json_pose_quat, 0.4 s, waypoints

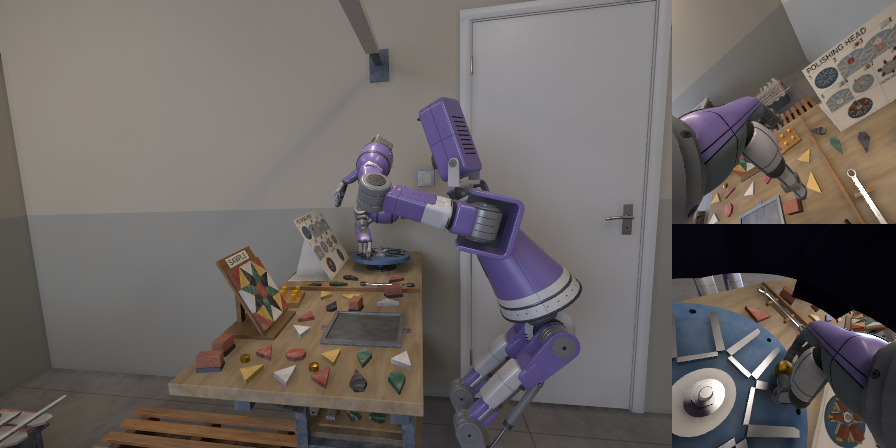R 478 -354 72, 0 -1 -100, -24 97 -1, 10, tips 17 28 105, 18 63 107, 7 44 72, -10 40 63. L 479 -79 343, 0 0 -100, -100 0 0, 96, tips 15 12 123, 21 -106 124, 4 -106 125, -13 -107 122. Base. Camera 228 1347 480, 22 -96 -15, -98 -21 -5
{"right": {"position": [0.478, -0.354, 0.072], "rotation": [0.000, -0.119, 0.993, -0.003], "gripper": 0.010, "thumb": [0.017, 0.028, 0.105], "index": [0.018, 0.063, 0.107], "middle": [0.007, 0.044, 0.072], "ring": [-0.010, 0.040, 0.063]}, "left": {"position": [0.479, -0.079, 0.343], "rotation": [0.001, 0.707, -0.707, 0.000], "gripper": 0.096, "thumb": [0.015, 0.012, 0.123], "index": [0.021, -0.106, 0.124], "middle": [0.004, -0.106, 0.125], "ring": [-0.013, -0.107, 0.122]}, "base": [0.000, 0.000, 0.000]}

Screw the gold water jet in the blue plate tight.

{"right": {"position": [0.478, -0.357, 0.072], "rotation": [0.002, 0.292, 0.956, -0.001], "gripper": 0.000, "thumb": [0.018, 0.039, 0.102], "index": [0.020, 0.051, 0.102], "middle": [0.007, 0.044, 0.067], "ring": [-0.010, 0.041, 0.059]}}
